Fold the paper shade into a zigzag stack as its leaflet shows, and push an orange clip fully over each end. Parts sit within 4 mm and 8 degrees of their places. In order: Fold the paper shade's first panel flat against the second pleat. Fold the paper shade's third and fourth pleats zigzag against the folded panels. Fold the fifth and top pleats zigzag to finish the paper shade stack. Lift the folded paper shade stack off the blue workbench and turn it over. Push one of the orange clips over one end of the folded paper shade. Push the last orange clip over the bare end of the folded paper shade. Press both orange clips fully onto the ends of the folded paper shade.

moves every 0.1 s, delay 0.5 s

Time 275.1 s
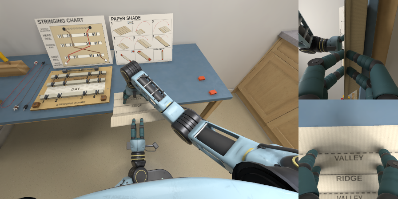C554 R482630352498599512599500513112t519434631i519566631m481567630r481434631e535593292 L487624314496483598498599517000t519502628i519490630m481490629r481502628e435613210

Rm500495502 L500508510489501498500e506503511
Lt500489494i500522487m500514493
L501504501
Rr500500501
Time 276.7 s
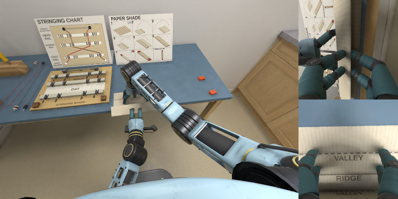C554 R482630351498599512599500514112t519434631i519566631m481567631r481433631e535593292 L485626327495529596502596471005t518508630i519487630m481486629r481507629e456609205

L498505514519500501500i500498500m500502500
Rr500503501 L498502515520500501500i500502500m500507500
Rm500494503 L498499513517501501500i500505500m500510500
L498498510513501500500i500507500m500509500
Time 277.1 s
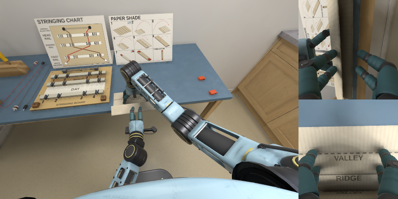C554 R482630351498599512599500514112t519434631i519566631m481566631r481433631e535593292 L485630327495527596502596473039t518524631i519470631m481467631r481523630e455610205

Rm500493503 L498499507i500507500m500509500
Rr500503502 Li500507500m500508500
L499500501501500500500i500506499
Li500505499m500506499
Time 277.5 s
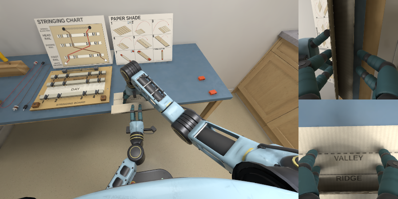C554 R482630351498599512599500514112t519434631i519566631m481567631r481433631e535593292 L485631331494509599500600491043t518524631i519465631m481466631r481523631e450613211

hold
Rr500504501 Li500504500m500504499
Rm500492502 Lm500503499
Lm500502499
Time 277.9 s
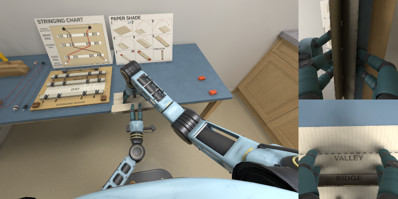C554 R482630351498599512599500514112t519434631i519566631m481567631r481433631e535593292 L485630333495500600500600500036t518524631i519471631m481473632r481523631e445615217

Lt500495500i500501500m500502500r500496500
L500502500i500499500m500501500
L500504500m500500501
Rm500492503r500505502 L500504500t500501500r500496500
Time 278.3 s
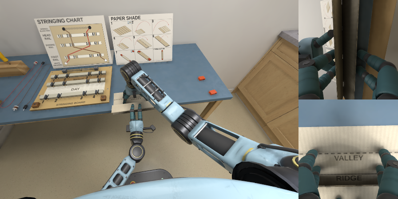C554 R482630351498599512599500514112t519434631i519566631m481567631r481433631e535593292 L484630333495500600500600500034t518524631i519474631m481475631r481523631e445615217

L499505500t500501500m500501500r500496501
L499505500
L499505500i500501500r500496500
Rr500505503 L500505499r500495500
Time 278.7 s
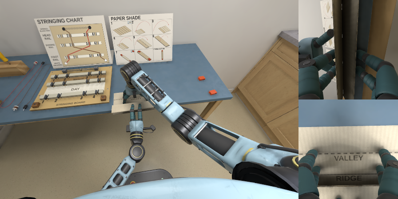C554 R482630351498599512599500514112t519434631i519566631m481566631r481433630e535593292 L484630333495500600500600500030t518520631i519474631m481474631r481521631e445615217

Rr500506503 L500505499r500494500
L500504499r500495500
R499505499 L500504500r500495500
R500502499500501499500m500492504 Lm500502499r500495500
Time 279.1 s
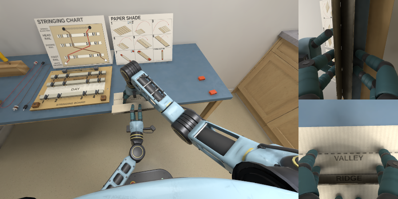C554 R482630351498599512599500514112t519434631i519566631m481566631r481433630e535593292 L484632334495500600500600500032t518521631i519472631m481473632r481517631e444615217

R500498499501502499500 Lr500495500
R500495499 Lt500499500i500503499m500504499r500498499
R500494499m500492503 L500500497t500492498i500514497m500515497r500490495
R500495499r500504501 L501500490t500486495i500523492m500524492r500482489
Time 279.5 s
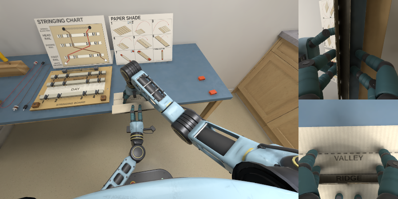C554 R482630351498599512599500514112t519434631i519566631m481566631r481433631e535593292 L484633333495500600500600500033t518521631i519472632m481472632r481511631e444615218

R501496498500500500500m500497500 L502500482t500484493i500526490m500527489r500478486
R501498497499500500500m500504498r500498499 L504499474t500490495i500519492m500520491r500482488
R502499496498500500500m500507497 L505499468500501500500t500493498i500516494m500517493r500481490
R502500494498500500500r500496498e503499502 L506500464r500480489
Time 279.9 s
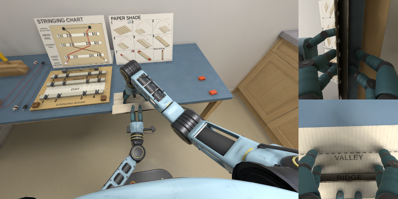C554 R482629351499599512599500512112t519434631i519566631m481563633r481436632e535593292 L485633333495500600500600500031t518520631i519473631m481472631r481507631e444615218

R503500493497500499500e503500502 L506500462
R504501491496500499500r500498499 L506500462501501501500m500517492
R504501490495500499500r500498499 L506500464r500480487
R504501490495500499500 L505500468
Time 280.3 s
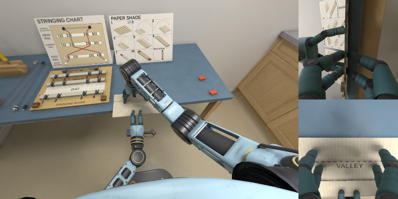C554 R482628350499599512599500512112t519434631i519566631m481561633r481437632e535593291 L485633328495500600501600500000t518504625i519488627m481486628r481501628e444615214

R503500491496500500500 L504500474
R502500493 L503500483
Rr500501501
Lm500517492
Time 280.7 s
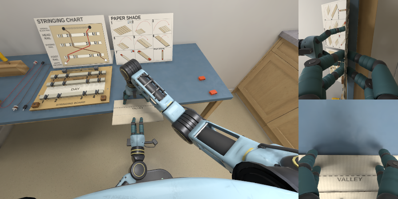C554 R483628348499600508599500512112t519434631i519566631m481565631r481434631e536593292 L487633316496500600501600500000t518504626i519488628m481487628r481501629e441612207

Rr500502501
hold
hold
Rr500502501 L500499499500501501500
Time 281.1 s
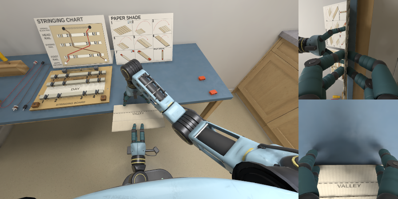C554 R484628346499600504599500513112t519434631i519566631m481565631r481432630e536593291 L488633309496500600501600500000t518504626i519488628m481486628r481501629e439610202

Rr500503501
R501501499
hold
Rr500502501
hold
R501500499500500499500
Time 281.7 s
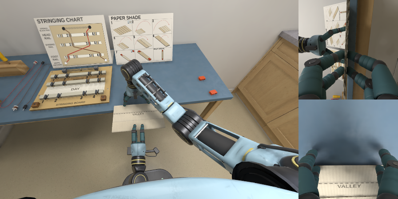C554 R484628346499600504599500512112t519434631i519566631m481565631r481433631e536594291 L488633309497500600500600500000t518504626i519488628m481487628r481501629e439610202

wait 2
R502505498500502500500
R502509497500504500500r500503501
R503509497 Le493502507
Li500515492e487504513
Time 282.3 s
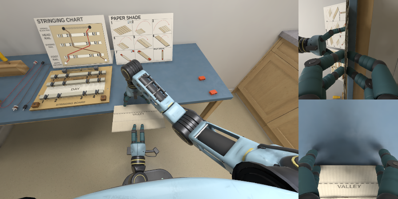C554 R484629346499600504599500512112t519434631i519566631m481565631r481434631e536594291 L488633309497500600500600500000t518504626i519488628m481487628r481501629e438610202

L500500500502500501500m500516493e485505517
R501506499 L500499500505500502500e488505517
Rr500504502 L500496501510500503500
R501506499 L500491502516500503500
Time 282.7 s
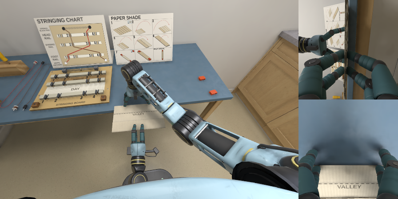C554 R484630345500600503599500511112t519434631i519566631m481565631r481433631e536594291 L488633309497500600501600500000t518503626i519488628m481487628r481501629e438610202

Rr500505502 L500486505519500503500r500479487
L500480509518500503500m500516492
L499476515510500502500i500516492
Rr500506502 L498474522497500501500i500517492
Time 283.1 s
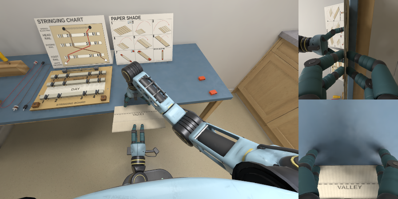C554 R484630345500600503600500509112t519434631i519566631m481566631r481433631e536595291 L488633309497498600501600502000t518503626i519488628m481487629r481501629e434612206

L498476528484500499500
L498481532473500498500e527495476
L498486531468501497500t500499500e544493474
L497491529468501497500e552492480
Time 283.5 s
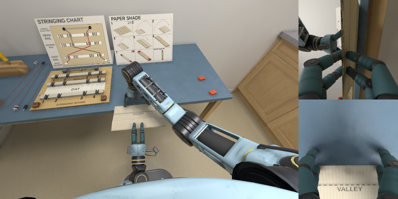C554 R484631346500600503600500509112t519434631i519566631m481567631r481433631e536594291 L488630310497481598499598519000t518502625i519487628m481487629r481501629e433613213

Rm500498501r500506503 L498496524473501497500t500498499i500515493r500478486e547494491
L499503518480501498500e533497501
Rr500507503 L500507511487501498500t500497498e519499505
L500507506492501499500
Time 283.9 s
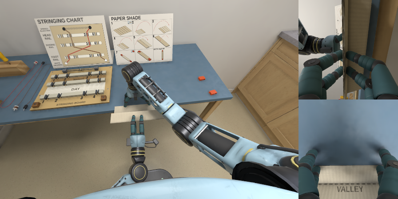C554 R484631346500600503600500509112t519434631i519566631m481567631r481433631e536594291 L487623318496491600500600508000t518503625i519487628m481487629r481501629e436613210

hold
Li500514494
Rm500498501
Rr500508502
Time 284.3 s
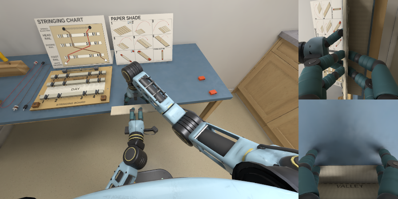C554 R484630346500600503600500509112t519434631i519566631m481566631r481433631e536594291 L486622326496522597503597478000t518504626i519488628m481487629r481502629e450611206

Lm500516493
L500502498500501501500t500498499i500508497m500509497r500487493
Rm500497501r500508503 L500504494500503503500t500499500i500501500m500501500r500499500
L499507493499505503500t500502500i500498500m500498500r500502500
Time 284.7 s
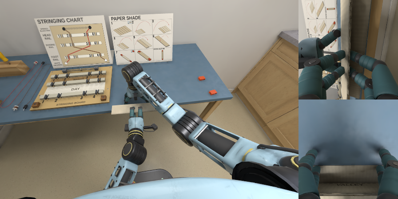C554 R484631346499600503600500509112t519434631i519566631m481567631r481433631e536594291 L486623327497529596504596472000t518505626i519488628m481487628r481501629e452611207

L499511493499504503500t500504500i500496500m500496500r500504500
L499514496t500511502i500490501m500490501r500514500
L500515497t500515503i500487501m500488501r500521500
L500514500i500486502m500487502r500517501
Rm500497502r500509504 L500512502501500500500t500507502i500488502m500489502
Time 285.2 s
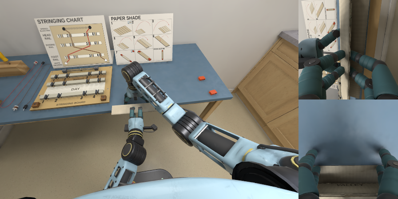C554 R484631345500600503600500509112t519434631i519566631m481567631r481433630e536594291 L486624327499528596502596472003t518506627i519487628m481486629r481503630e452611207

L499510505505500500500t500504501i500492501m500493501
Rm500496502 L499508509511500500500t500502501i500495501
L499507512516500500500i500499500
R501505499r500509503 L499504515520500500500m500502500
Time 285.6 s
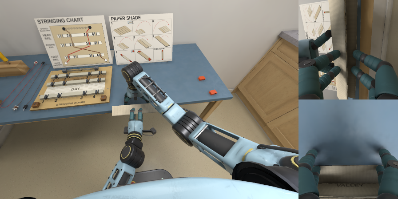C554 R484631346500600503600500509112t519434631i519566631m481567631r481433631e536594291 L486627325501529596500596471027t518518629i519476630m481475630r481517630e449611206

L499501515519501500500i500503500m500504500
R501504499 L499499513516501500500i500505500m500506500
Rm500496501r500509503 L499498509511501500500i500506500m500507500
R501503499 Li500506500m500507500
